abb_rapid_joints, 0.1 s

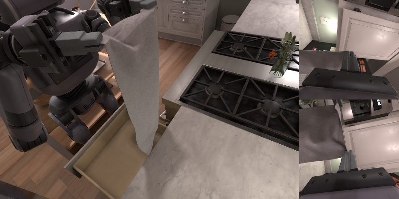R joints 73 14 -16 100 -144 72 -79, 587 -132 1400, 88 48 0, 0 0 100, 2. L joints 68 -7 -22 100 0 -70 -72, 587 42 1393, 95 -29 11, -11 3 99, 2. Torso joints 419. Camera 833 -293 1537, -45 50 -74, 83 55 -13
T_ROB_R: MoveAbsJ [72.9,13.6,-16.0,99.9,-143.9,72.2,-78.8], vmax, fine, tool0;
T_ROB_R: g_MoveTo 1.8;
T_ROB_L: MoveAbsJ [68.2,-7.2,-22.2,99.8,-0.4,-70.2,-71.8], vmax, fine, tool0;
T_ROB_L: g_MoveTo 1.8;
Set_torso [419.5];

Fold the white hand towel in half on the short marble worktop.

T_ROB_R: MoveAbsJ [70.4,14.2,-16.2,101.8,-144.1,71.1,-78.6], vmax, fine, tool0;
T_ROB_R: g_MoveTo 0.1;
T_ROB_L: MoveAbsJ [65.8,-6.9,-22.8,101.4,-1.1,-69.6,-71.1], vmax, fine, tool0;
T_ROB_L: g_MoveTo 0.4;
